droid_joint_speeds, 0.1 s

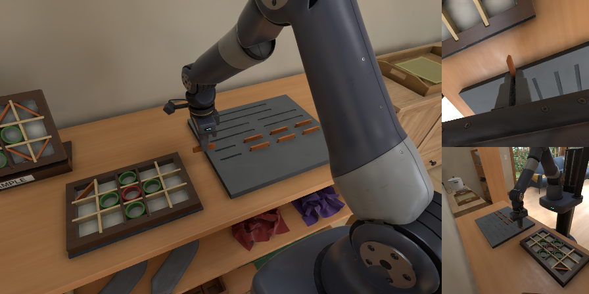R joints -14 48 81 -1 51 -70, 542 118 85, 0 -1 -100, 100 -10 1, 5. Torso joints 523. Base. Camera 6 302 605, 67 -30 -68, -41 -91 0

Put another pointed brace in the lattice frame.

[-0.45, 0.02, -0.02, 0.00, 0.00, 0.83, 1.00, 0.000, 0.000, 0.000, 0.00]
